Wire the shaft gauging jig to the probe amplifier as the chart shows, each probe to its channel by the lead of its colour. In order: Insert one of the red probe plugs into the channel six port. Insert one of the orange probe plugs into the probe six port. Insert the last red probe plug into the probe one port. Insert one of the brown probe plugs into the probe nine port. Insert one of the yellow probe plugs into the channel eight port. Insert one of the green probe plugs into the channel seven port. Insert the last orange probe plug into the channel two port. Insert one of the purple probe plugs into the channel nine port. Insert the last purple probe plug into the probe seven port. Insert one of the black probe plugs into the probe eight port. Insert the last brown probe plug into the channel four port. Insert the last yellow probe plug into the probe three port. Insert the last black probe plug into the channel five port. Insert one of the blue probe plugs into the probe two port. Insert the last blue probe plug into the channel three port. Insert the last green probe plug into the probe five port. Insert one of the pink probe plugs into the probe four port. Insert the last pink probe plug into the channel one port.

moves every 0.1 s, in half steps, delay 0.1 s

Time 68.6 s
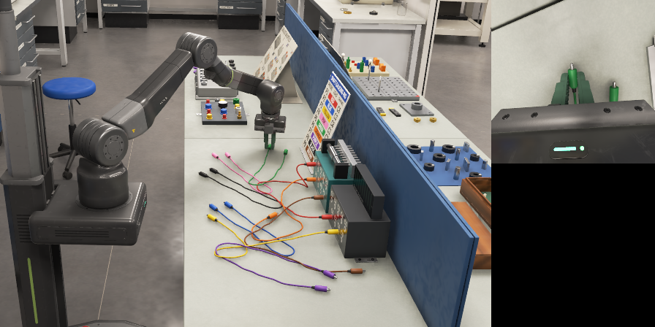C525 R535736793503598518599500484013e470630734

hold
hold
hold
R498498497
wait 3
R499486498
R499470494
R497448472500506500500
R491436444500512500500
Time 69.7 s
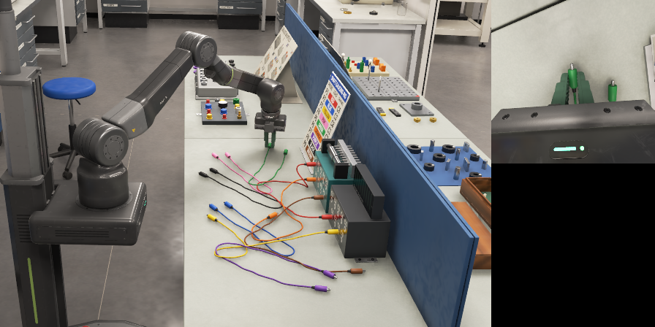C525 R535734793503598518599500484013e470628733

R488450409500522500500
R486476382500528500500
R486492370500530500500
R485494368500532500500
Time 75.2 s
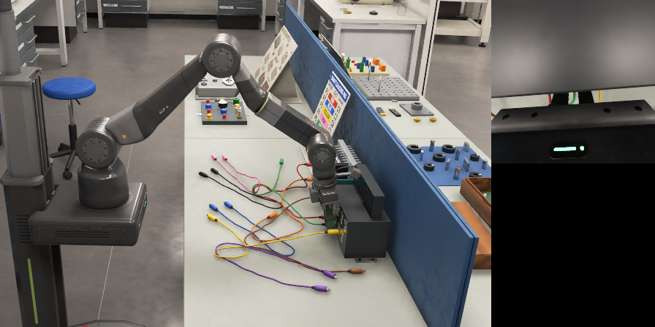C525 R573729640518598501508500400013e493613658

hold
R496498500500500500511
hold
hold
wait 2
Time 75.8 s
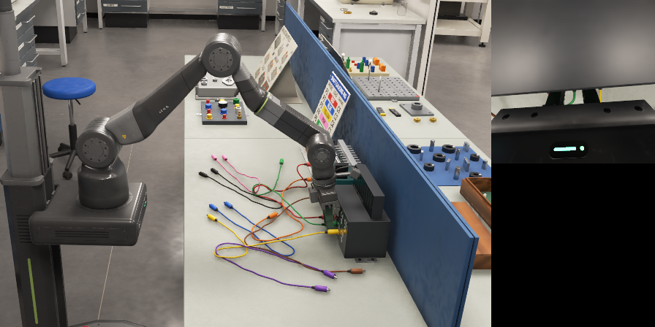C525 R572729640518598501508500400024e492613658

hold
R497494499
R494482499
R481470507500492500500
R447460525500476500500
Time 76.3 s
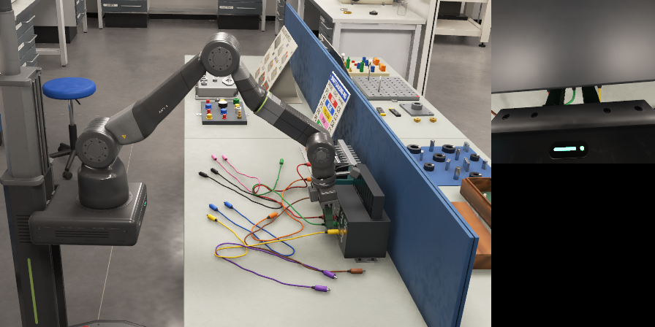C525 R572729640518598501508500400024e492612658

R414464544500460500500
R392484557500448500500
R385502564500440500503
R386510566500440500500
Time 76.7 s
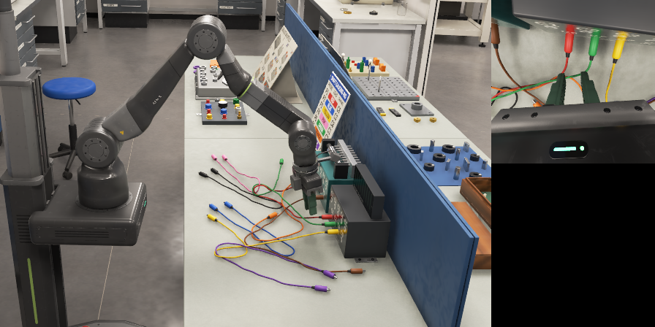C525 R556722648518598506534499406024e481600661

R398508556501446502500
R423506543501460502500
R450504526501474502500
R477502512
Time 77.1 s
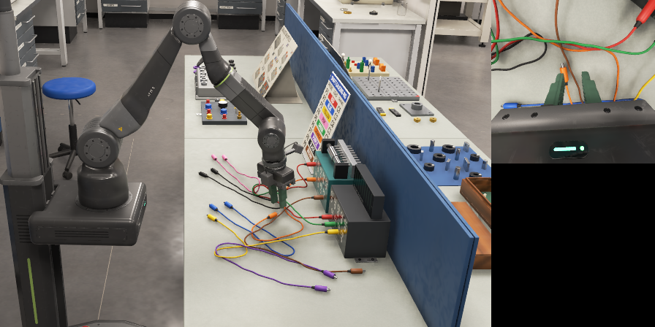C525 R537724658515598512565500424027e472593665

hold
hold
R497498499
hold
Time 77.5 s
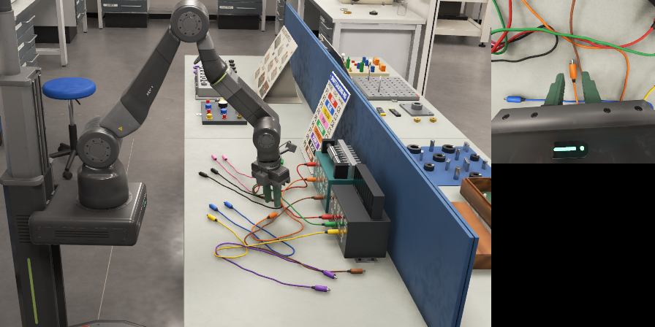C525 R533724661513598513570500429027e471592666

hold
hold
R495504496500500500493
R488508491
R482516485
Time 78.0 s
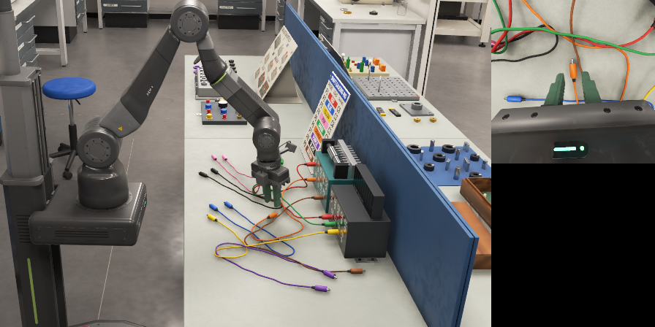C525 R533724661513598513570500429027e471592665

R481522484
R493524493500502500500
R502522503
R509520511
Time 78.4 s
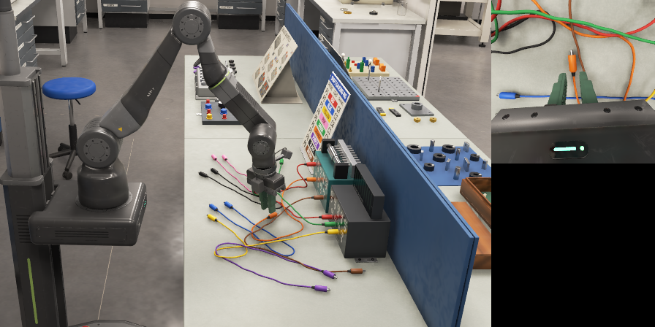C525 R530729658513598513570500429020e473593664

R507520512
R508518509
R507516507
R506512506
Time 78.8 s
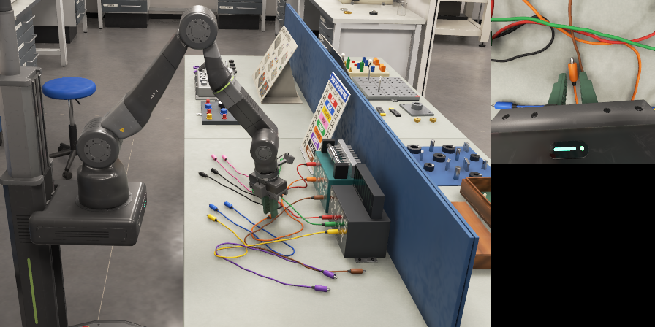C525 R532733660513598513570500428020e477597665

R503506505
hold
R498502501
hold
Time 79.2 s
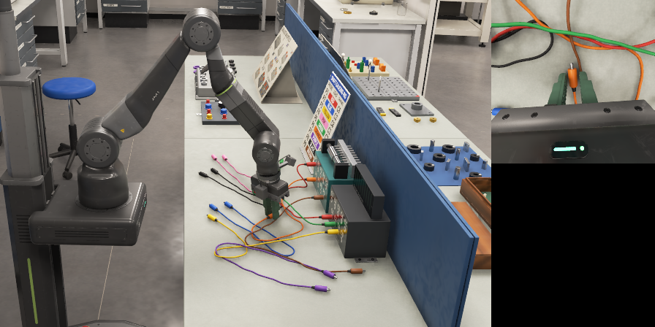C525 R533735661513598513570500428020e478598666

hold
hold
R498500501500500500480
hold
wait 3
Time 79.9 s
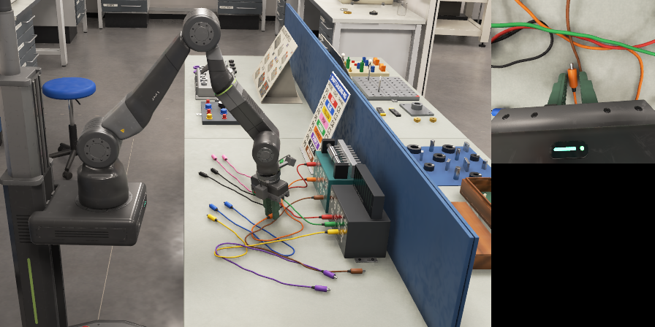C525 R533735661513598513570500428016e478598666

hold
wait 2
R491496494
R483486487
R480464482
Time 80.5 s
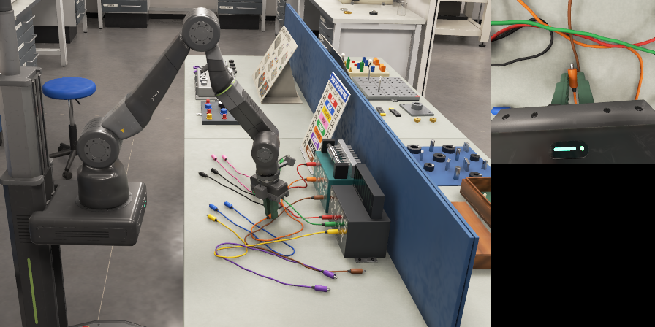C525 R532735660513598513570500428013e478598666

R489444479500504500500
R525432473500522500500
R569430467500544500500
R598436461500558500500
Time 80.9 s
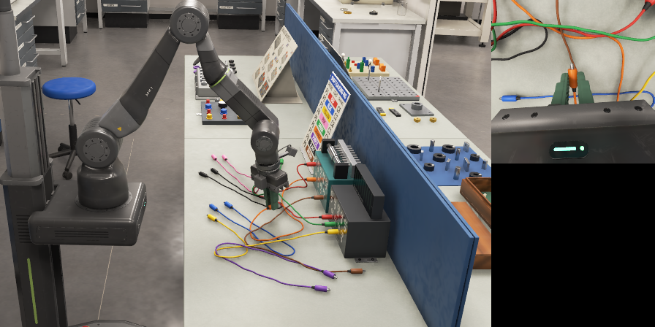C525 R534723655514598512561500421013e471592663

R604446459499562498500
R609458459499562498500
R606470463499556498500
R581500476499538498500
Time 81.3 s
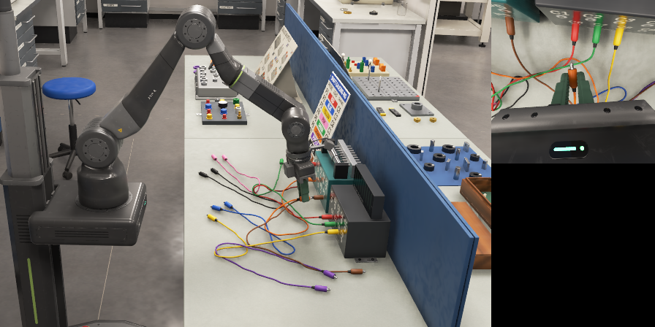C525 R557713647518598504521500402013e475595661

R550524490501518497500
R525528499
R513518502
R504508502
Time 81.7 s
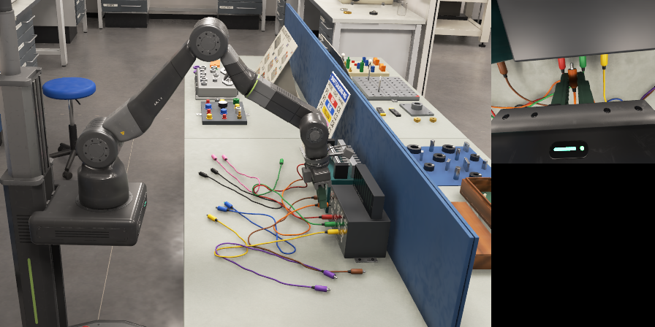C525 R567717644519598502508500400013e484603660

hold
hold
hold
hold
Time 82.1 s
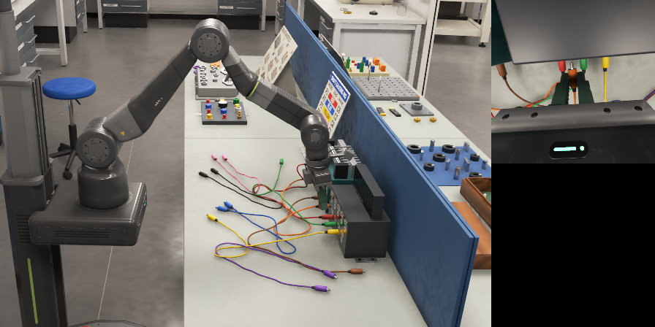C525 R568717645519598502509500400013e485604661

hold
R500500500
R506500501
R508500502498500501500
R510498501
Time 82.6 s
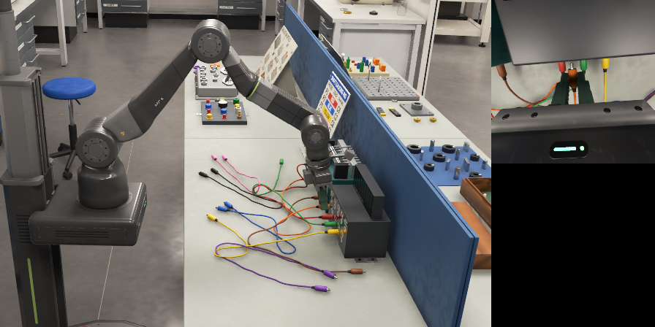C525 R568718645519598502509500400013e485604661

R510498501
R510498501
R510498501
R513498502
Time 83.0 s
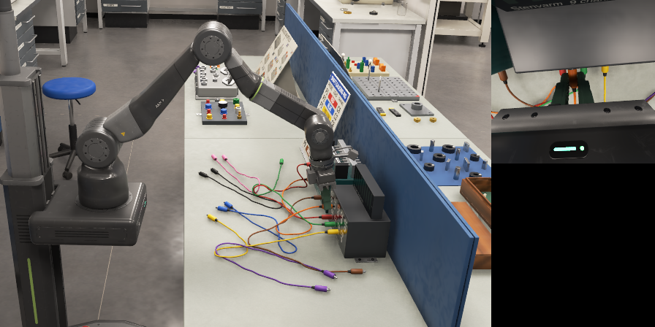C525 R571718645518598501509500400013e487606661

R517498501
R517498501
hold
hold
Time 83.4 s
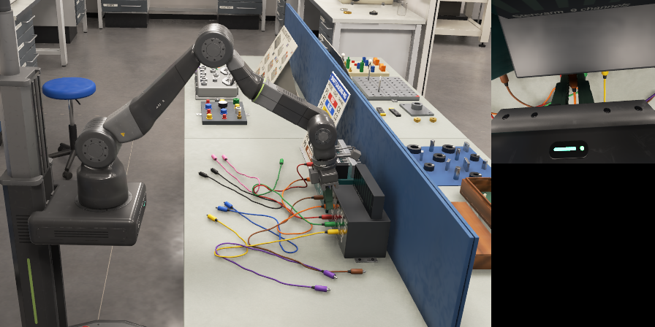C525 R572717645517599501509500400013e488607661

R503498501
R498498501
R496498500501500497500
hold
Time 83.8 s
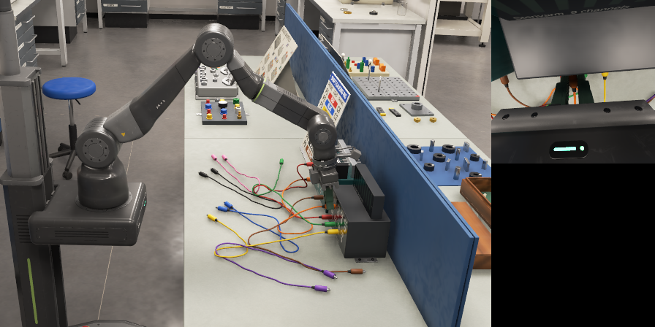C525 R572718645518598501509500400013e487607661

R496498500
hold
hold
R496498500500500500512
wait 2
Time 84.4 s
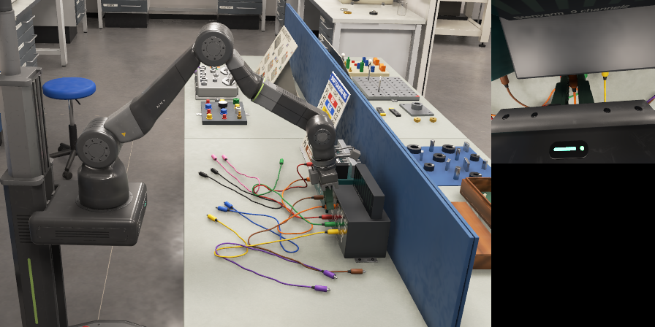C525 R572718645519598501509500400013e487606661

hold
hold
hold
hold
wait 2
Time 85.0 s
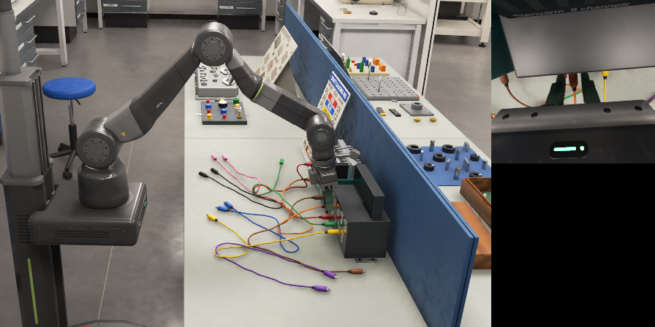C525 R572718645519598501509500400025e487606661

hold
R497496499
R496484500
R489474490500504500500
R476466465500514500500
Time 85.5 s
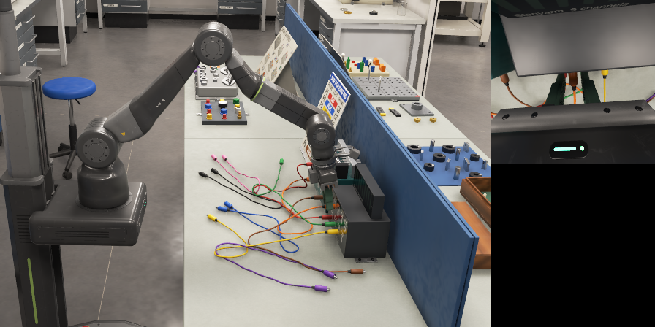C525 R572717645519598501509500400025e486605661

R463474433500524500500
R457496407500532500500
R459518391500538500500
R466528384500542500500
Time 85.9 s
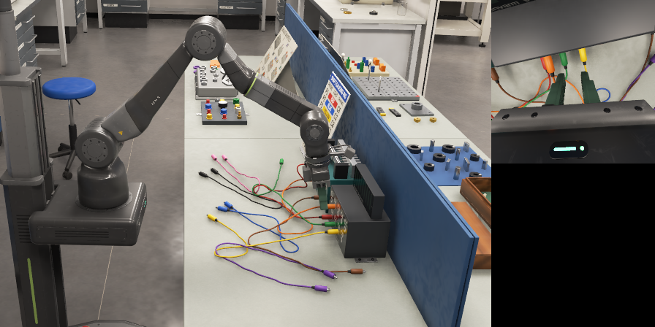C525 R565712632519598499493500400025e482601655

R478528384500544500500
R497528384500546500500
R512530387500544500500
R519528394497542499500
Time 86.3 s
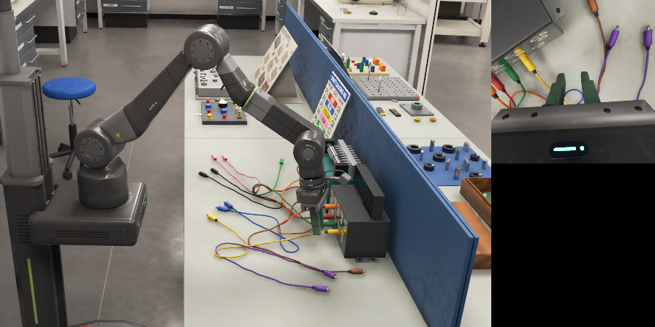C525 R561718608517598493462501408025e484605644

R520522410497536499500
R517514436499526498500
R509508461500516500500
R504502483
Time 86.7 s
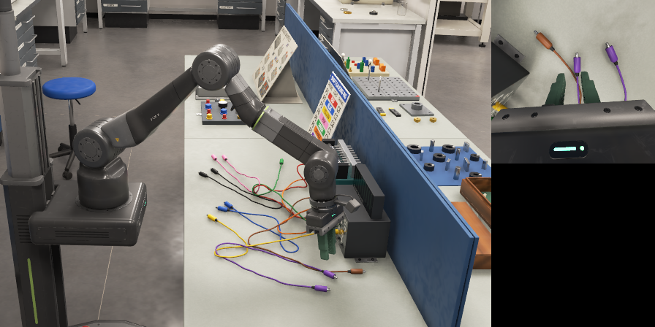C525 R566724588515598489439500421025e490615634

hold
hold
hold
hold
hold
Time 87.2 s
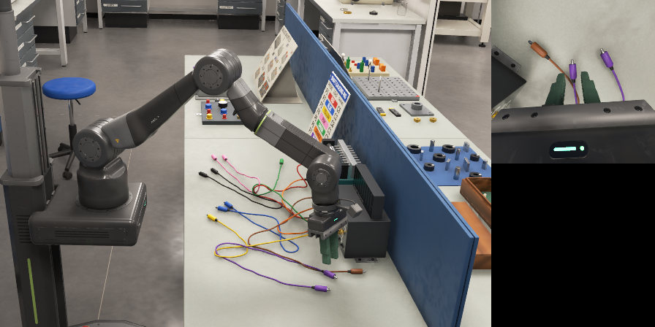C525 R566724586514598488437500423025e491617633

R498496504
hold
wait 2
R498512501500500500495
R498526501
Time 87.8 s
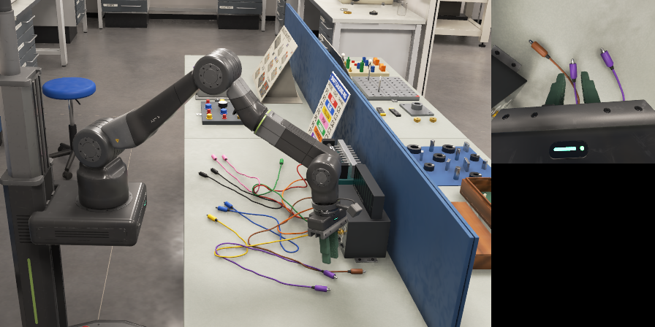C525 R566724586514598488437500423025e491616633

R498540501500502500500
R498546501
R499540503
R499524503
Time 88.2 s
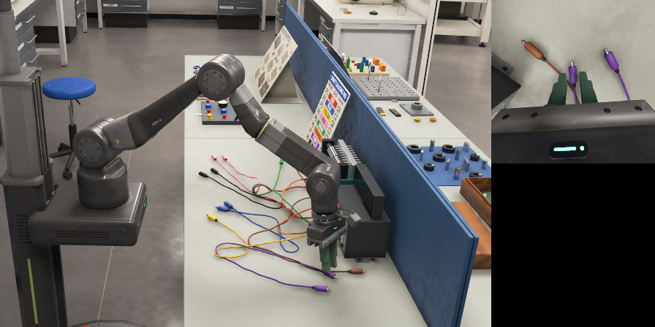C525 R566732586514598488436500423020e493621632

hold
R497500502
hold
hold
